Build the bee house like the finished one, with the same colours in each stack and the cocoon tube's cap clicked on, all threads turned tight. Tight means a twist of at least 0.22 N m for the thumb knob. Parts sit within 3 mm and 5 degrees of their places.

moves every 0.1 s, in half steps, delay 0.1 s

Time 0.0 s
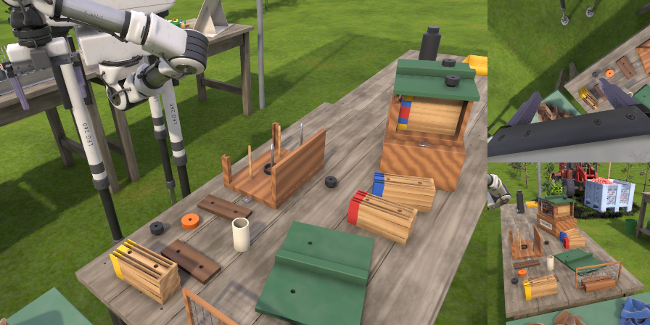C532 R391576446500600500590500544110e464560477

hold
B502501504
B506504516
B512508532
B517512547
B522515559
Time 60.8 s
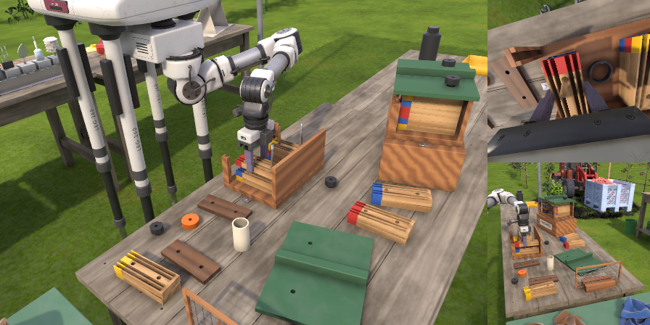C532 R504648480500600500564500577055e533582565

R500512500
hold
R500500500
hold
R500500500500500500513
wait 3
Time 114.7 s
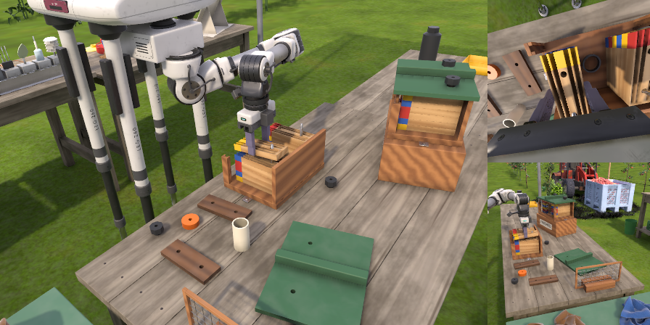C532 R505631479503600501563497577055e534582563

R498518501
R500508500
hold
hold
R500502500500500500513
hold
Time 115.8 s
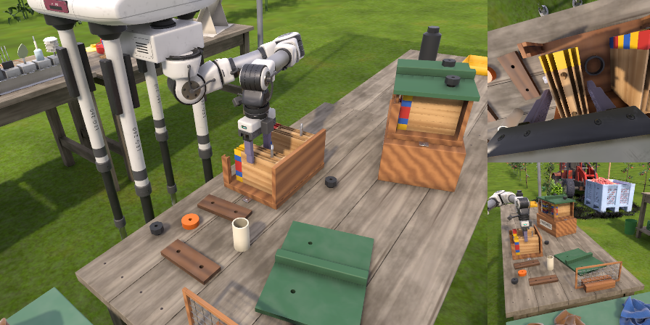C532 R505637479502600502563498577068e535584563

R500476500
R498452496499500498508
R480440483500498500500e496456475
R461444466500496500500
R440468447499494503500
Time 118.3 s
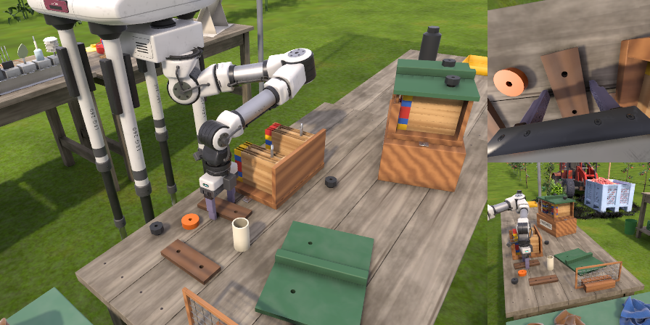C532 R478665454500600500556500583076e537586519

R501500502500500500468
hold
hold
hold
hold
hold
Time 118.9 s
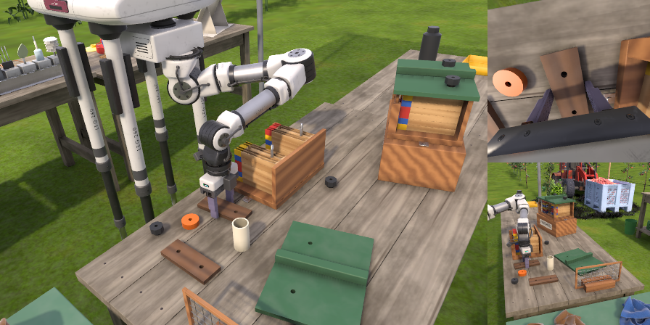C532 R478665454500600500556500583056e537587520

hold
hold
R500494500
R500472500
R504444503
R513416513
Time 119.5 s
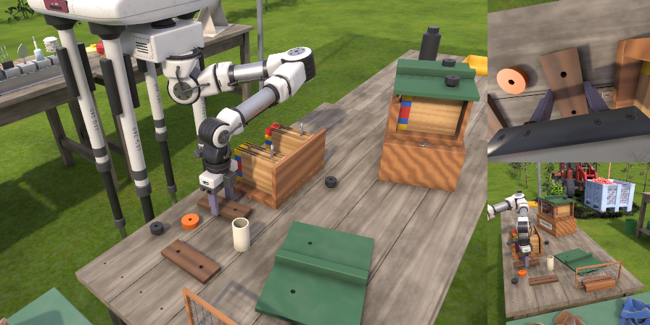C532 R478661454500600500556500583055e537586520

R523400524
R533394535
R538396539502502499500
R541402542502504499500
R548406543
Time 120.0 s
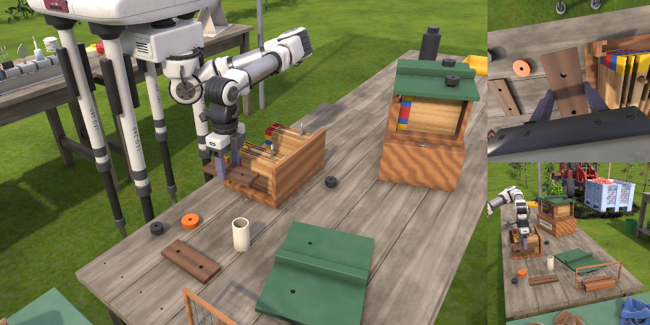C532 R485636462500600499556500583055e536575535

R558412545500502500500
R568422546500504500500
R578452557
R583480568502504499500
R584498578502504499500
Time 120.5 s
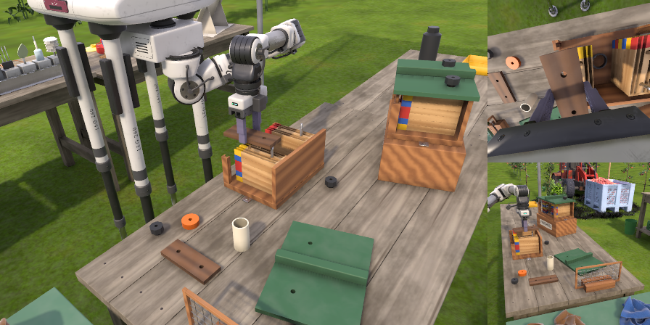C532 R499618473500600499559501581055e534573556

R581502585502504499500e465520607
R575502590500504500500e448502614
R567498594500504500500e435490611
R567498594500504500500e433492599
R564500587502504499500e443504578
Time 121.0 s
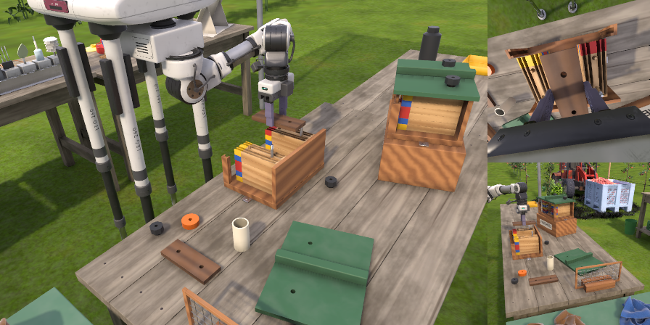C532 R519618495500600499562501579055e524578584

R547510562e457500553
R526520534e470488529
R511516512e482482513
hold
hold
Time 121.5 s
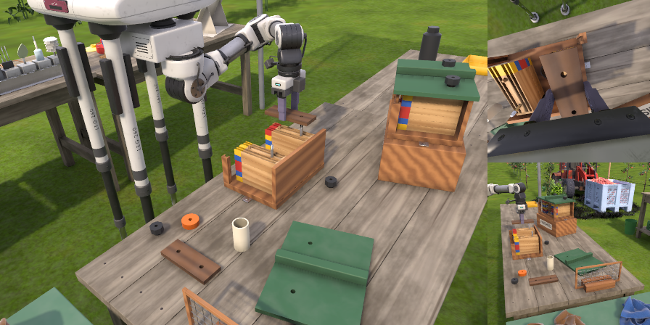C532 R529621508500600500563500578055e513576596

hold
R502508499500502500500
R502516499
R502522499
R500526500
R500532500
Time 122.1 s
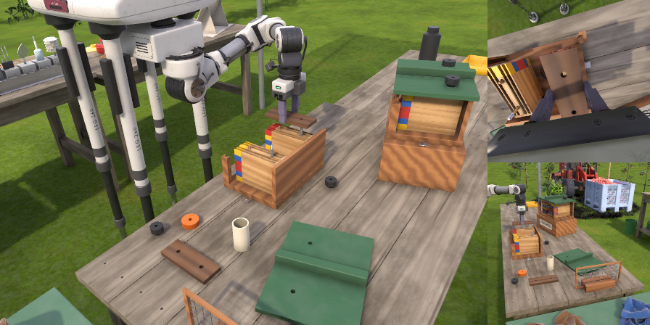C532 R530623508500600500564500577055e514578597

R500538500
R500538500
R500534500
R500520500
hold
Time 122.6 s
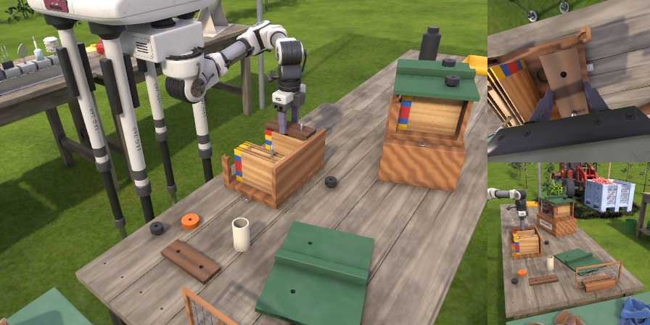C532 R530632508500600500564500577055e514582597

hold
R500500500500500500513
hold
hold
hold
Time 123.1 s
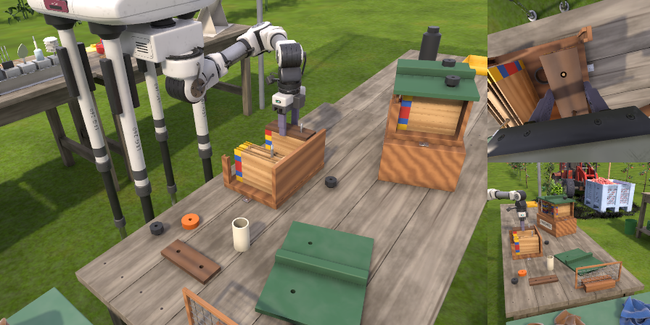C532 R530633508500600500564500577063e514583597

R500496500
R500474500
R495450494500500500508
R477444467
R456456439e527452446
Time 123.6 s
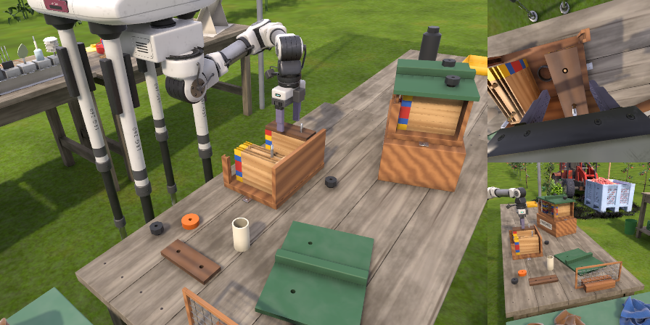C532 R529627507500600500564500577076e514580597

R442474417e537450427
R436486409
R434492408
R434492408e552494395
R434492408e550498390
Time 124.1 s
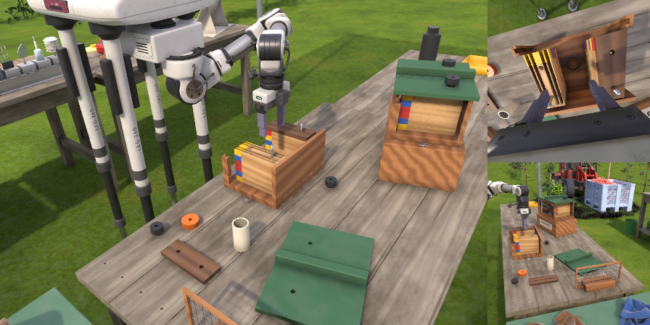C532 R514621486500600500564500577076e523569578

R435494407498502501500e546508383
R436502409e537510378
R437514411
R440530412
R440542416e511516385
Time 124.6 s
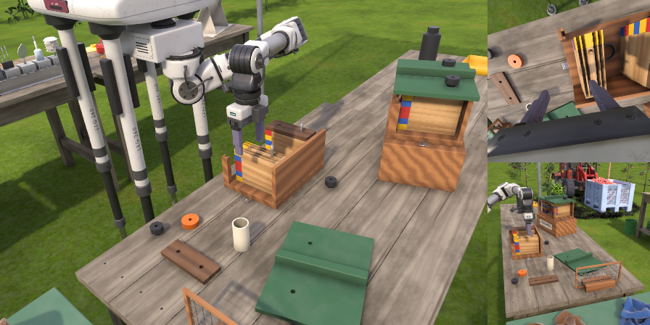C532 R497622463500600500564500577076e534570548

R442548417e509538381
R442550417e502538385
R442550415e489522389
R440550416
R441550418
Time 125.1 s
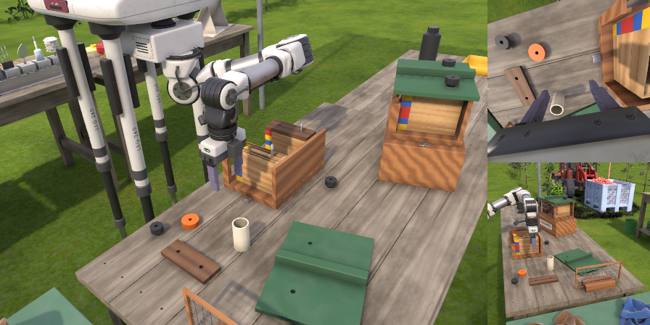C532 R484633443500600500564500577076e534575518

R442550417
R442550415498502501500
R442548415
R444548416
R447546421
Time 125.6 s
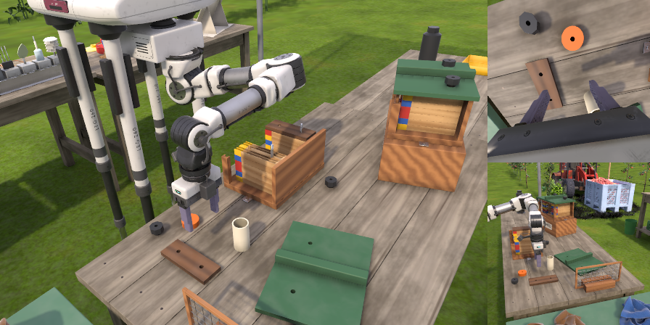C532 R467647420500600500565500576076e525581492

R458536438
R472524458
R487512479
R496504493
hold
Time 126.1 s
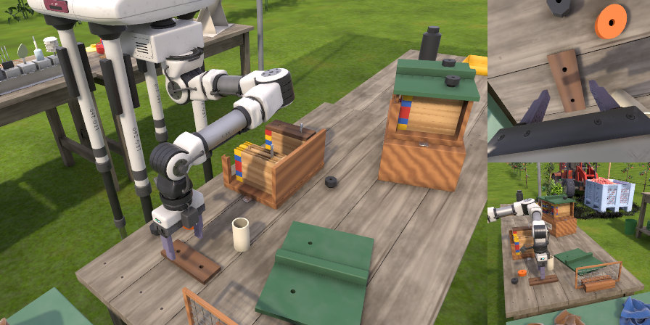C532 R459654408500600500565500576076e516586478

hold
hold
R501524497
R501546497
R501554497
R501544497
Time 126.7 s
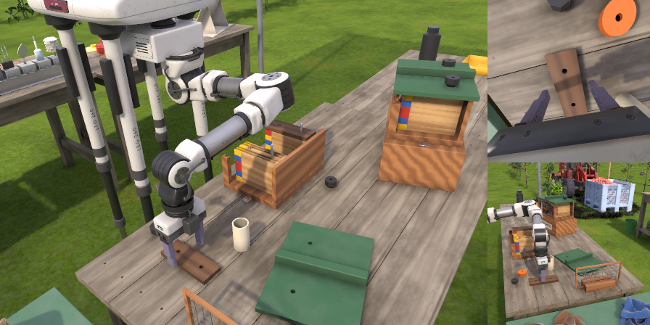C532 R459659408500600500565500576076e516589477

R501526497
hold
R500500500
R498500501500500500468
R500500500
hold
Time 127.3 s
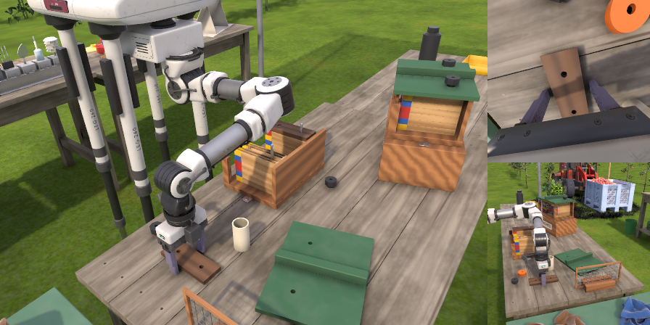C532 R459665408500600500565500576076e516592476

hold
hold
hold
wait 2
R500496500
R501472502
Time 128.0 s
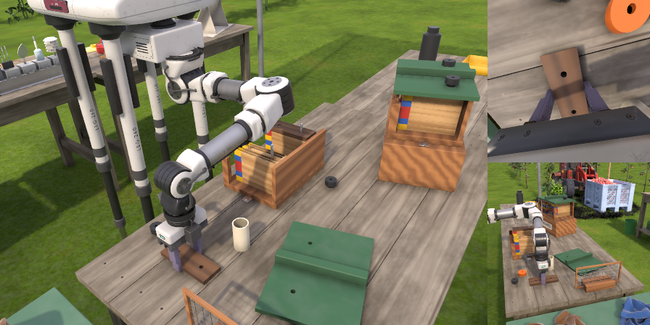C532 R459665407500600500565500576055e516592476

R505446509
R519424529
R532418551
R541416564
R545422571
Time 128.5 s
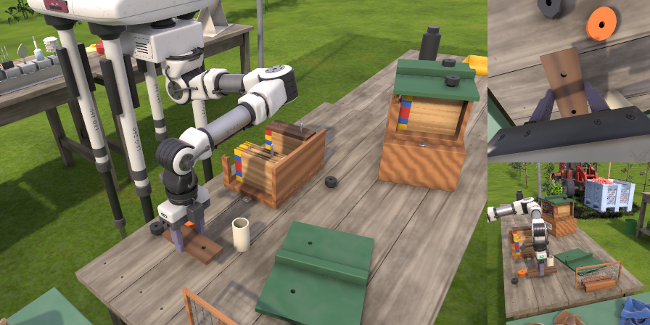C532 R463651413500600499565501576055e520584483

R551438579
R557452586503498501500
R559460591
R559462591
R558462592
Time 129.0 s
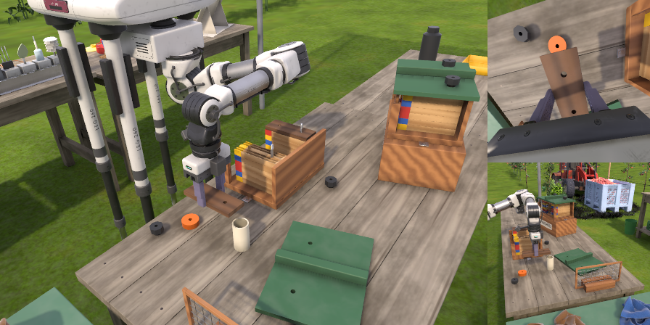C532 R476636433500600499564501577055e531576505

R559460591
R559460591
R559460591
R559462591
R559462591502498499500
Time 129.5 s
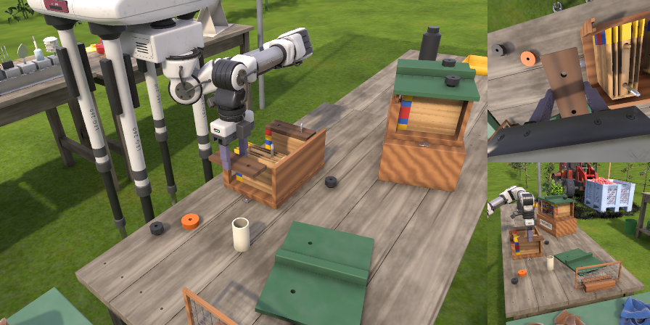C532 R491626456500600499564501577055e536574534

R559466591
R557474586
R540494562
R522512534
R508516512
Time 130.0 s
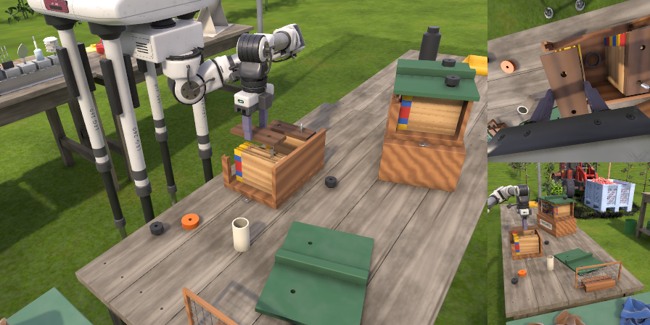C532 R504619477500600500563501577055e534578561

R504508503
hold
hold
R500506500
R500514500
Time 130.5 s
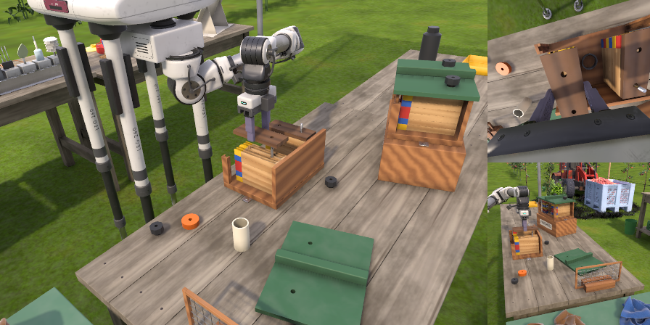C532 R505621479500600500564500577055e534580563

R500520500
R500524500e500506504
R500532500e501508506
R500538500
R500538500
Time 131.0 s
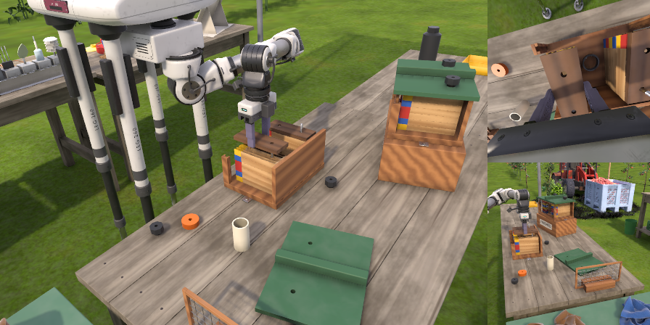C532 R505625479500600500564500577055e534582564

R500534500
R500520500
hold
R500500500
hold
R500500500500500500513
hold
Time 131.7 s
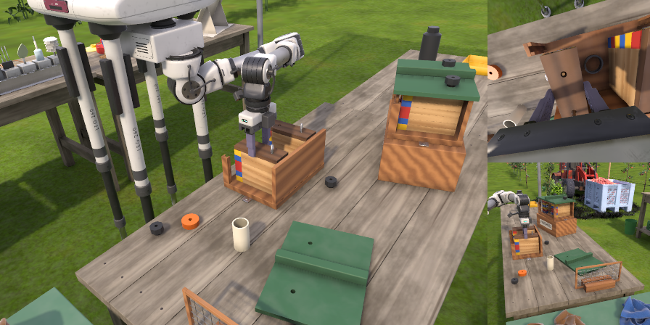C532 R505633479500600500564500577055e535585564

hold
hold
R500496500
R500472500
R496448496500502500500
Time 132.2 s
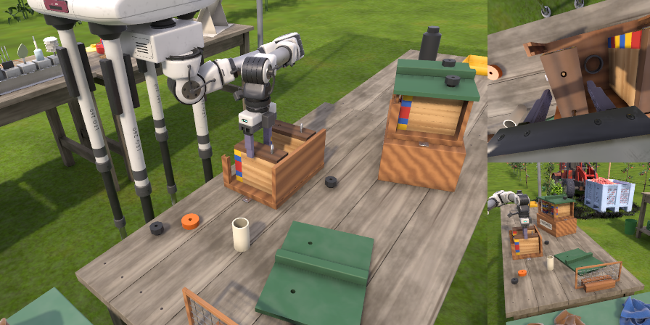C532 R505633479500600500564500577068e535585564

R473440478500508500500
R446452460500516500497
R424476442500524500500
R415500433500528500500
R416530435500526500500
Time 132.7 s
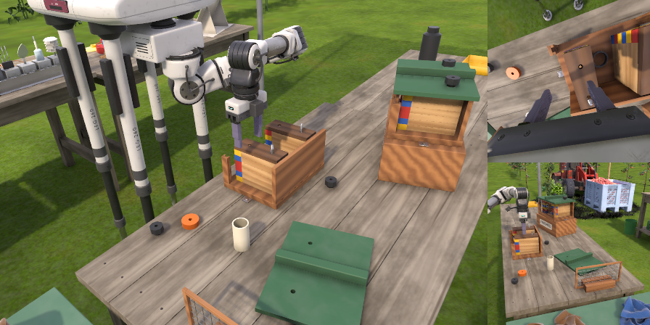C532 R496621472500600500571500570066e536577552

R420554439498524501500
R425568444498522501500
R427572445498522501500
R430572446498522501500
R430572446498522501500
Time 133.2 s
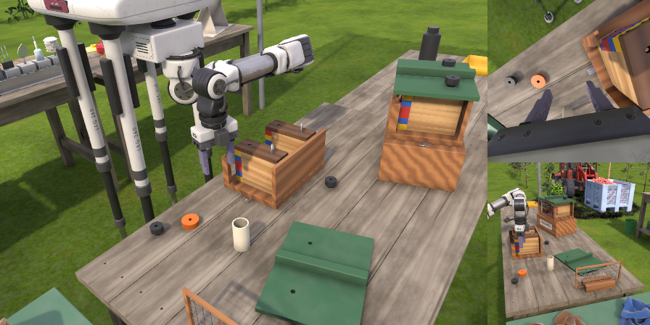C532 R476634456500600500584500554065e536578523

R430572446498522501500
R432568449500520500500
R446552460500516500500
R463536471498512501500
R484518486
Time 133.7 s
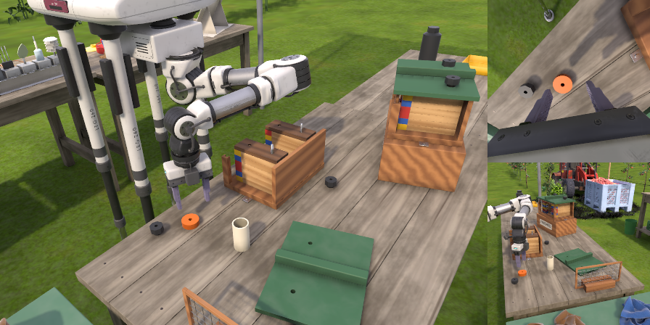C532 R459652443500600500593499538065e530585498

hold
R500500500
R500498500500500500500
R500504500
R501522497
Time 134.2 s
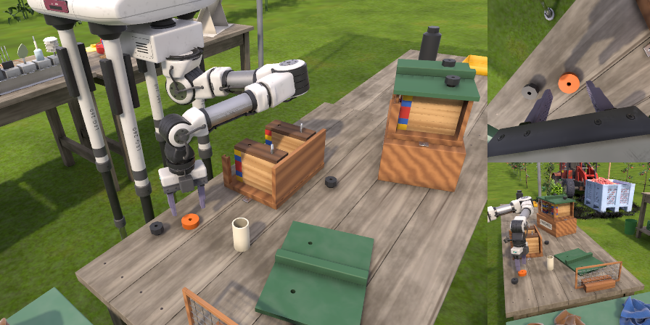C532 R457654442500600500594500535065e529586496

R501544497
R501552497
R499546498
R499526498
hold
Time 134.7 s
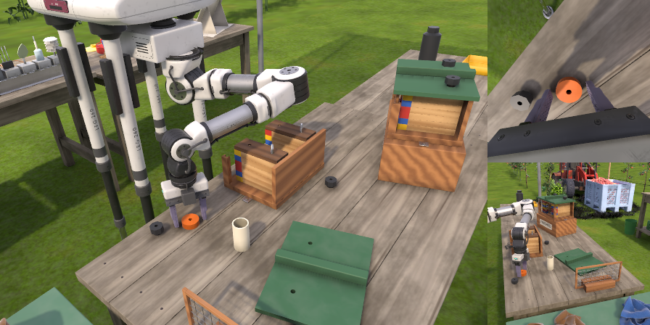C532 R457664441500600500594500535065e529591494

hold
R501500502500500500460
R501500502500500500460
R500500500500500500460
hold
hold
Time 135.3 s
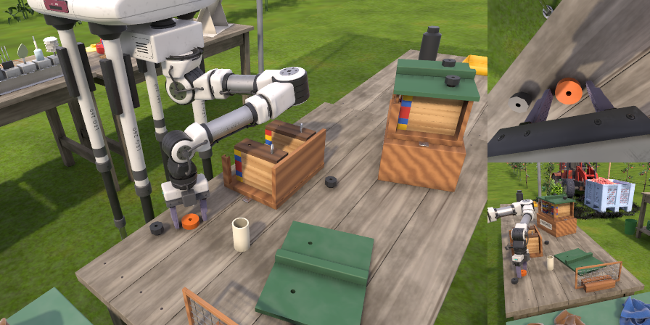C532 R457664441500600500594500535065e529591494

R500500500500500500460
R500500500500500500490
R500500500500500500490
R500496500500500500490
R504474498500498500500
R513450494500496500500
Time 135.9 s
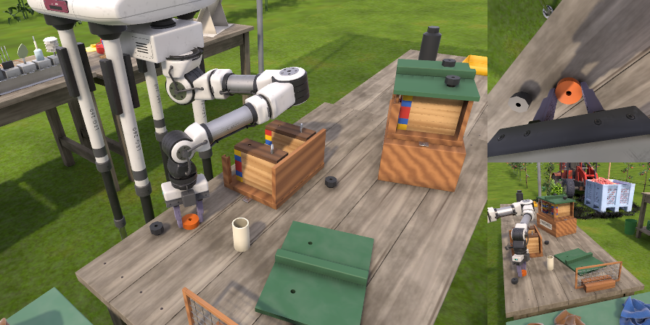C532 R457664441500600500594500535045e529591494

R537436475500486500500
R563436457500474500500
R579438449501468502500
R583442447500468500500
R585446446500468500500
